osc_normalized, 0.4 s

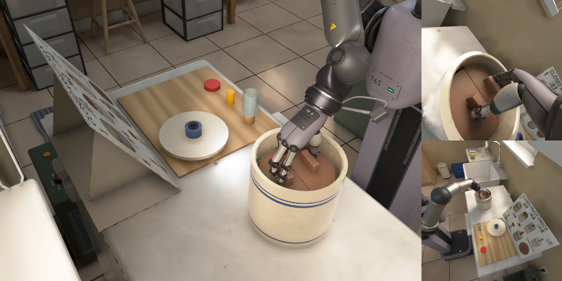R 491 118 146, 0 0 -100, 100 7 0, 70, tips 16 -4 105, 20 82 106, 4 76 105, -9 36 47. Base. Camera 875 481 684, -36 -64 -68, -86 51 -2

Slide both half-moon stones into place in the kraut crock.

[-0.001, 0.001, -0.003, 0.000, -0.002, 0.029, -0.36, -0.007, 0.002, 0.000, 0.005, -0.007, 0.000, 0.000, 0.000, 0.000, 0.000, 0.000, 0.000, 0.000, 0.000, 0.000]
